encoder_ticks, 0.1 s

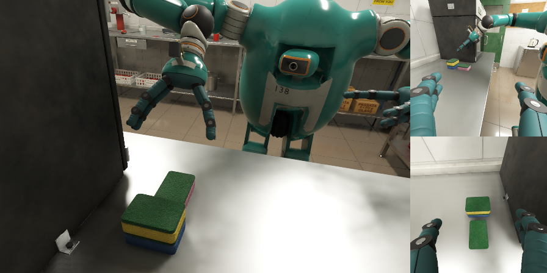R joints 92 84 -78 122 -128 60 -16, 563 -271 174, 72 0 -70, 1 -100 0, 126, tips 0 -75 145, 12 74 147, -12 75 147. L joints 10 83 -13 135 -28 26 -173, 339 131 185, 25 -95 -17, -97 -25 -2, 126, tips 0 75 145, 12 -74 147, -12 -74 147. Torso joints 466. Camera 931 -131 377, -85 -18 -50, -23 97 5
3089,3003,1161,3437,593,2731,1864,126,0,-75,145,12,74,147,-12,75,147,2167,2990,1905,3582,1727,2349,84,126,0,75,145,12,-74,147,-12,-74,147,466

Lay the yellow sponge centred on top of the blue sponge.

done
